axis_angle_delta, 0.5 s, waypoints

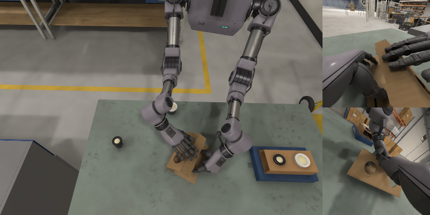R 669 -42 938, 9 20 -98, 40 89 22, 29, tips 55 104 74, 30 143 98, 5 152 104, -20 145 98, -44 120 88. L 716 60 913, -13 -61 -78, -99 13 6, 55, tips 16 0 125, 25 -96 125, 5 -44 74, -11 -40 66, -27 -38 60. Base. Camera 1021 -29 1777, -53 -15 -83, -26 97 0

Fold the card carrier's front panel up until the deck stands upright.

right position: -0.7 -1.5 2.3; rotation: -0.77 0.60 0.24 0.8; gripper: 2.9; thumb: -0.1 0.0 0.0; index: 0.0 0.4 -0.6; middle: 0.0 0.0 0.1; ring: 0.1 -0.3 0.4; little: -0.1 0.2 -0.3
left position: -0.8 0.1 -1.3; rotation: 0.74 0.28 -0.61 0.7; gripper: 3.8; thumb: -1.2 -0.7 -0.1; index: -0.1 1.1 0.0; middle: 0.0 0.0 0.0; ring: 0.0 -0.1 -0.1; little: 0.0 0.0 0.0
base: 0.0 0.0 0.0
